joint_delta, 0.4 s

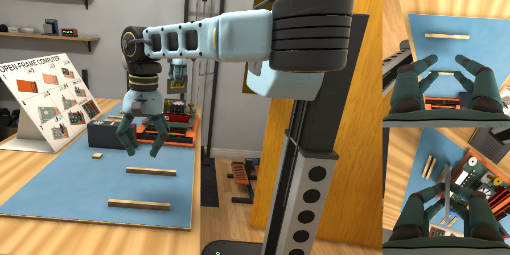R joints 96 86 -96 121 -91 89 96, 385 -355 159, 0 -1 -100, -49 87 -1, 0, tips 18 -7 130, 19 9 130, -19 9 131, -19 -7 131. L joints 108 78 -114 120 91 -83 -137, 402 320 142, 0 0 -100, 100 4 0, 31, tips 19 24 131, 19 -23 131, -19 -24 131, -19 24 131. Torso joints 744. Base. Camera 291 857 396, 1 -94 -35, -100 -4 6

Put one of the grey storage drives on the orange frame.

R513412508563523509310500t500530479i500458463m500456460r500542461 L499501499500498502500501t500499500i500500500m500500500r500500500 T501 B500500500
